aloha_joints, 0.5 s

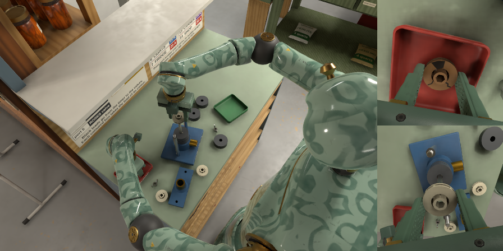R joints 95 12 -89 79 -126 111 -85, 501 -28 215, 0 0 -100, -90 -43 0, 45. L joints 58 17 -53 59 83 -109 -20, 565 184 19, 0 0 -100, -100 -9 0, 45. Torso joints 394. Base. Camera 126 295 942, 38 -37 -85, -76 -65 -5
[1.011, 0.296, -0.924, 1.028, 1.455, -1.907, -0.341, 0.41, 1.660, 0.215, -1.555, 1.377, -2.197, 1.941, -1.480, 0.41, 0.394, 0.000, 0.000, 0.000]

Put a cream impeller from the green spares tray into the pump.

[1.008, 0.294, -0.925, 1.021, 1.451, -1.901, -0.347, 0.32, 1.600, 0.212, -1.578, 1.370, -2.214, 1.877, -1.483, 0.32, 0.394, 0.000, 0.000, 0.000]
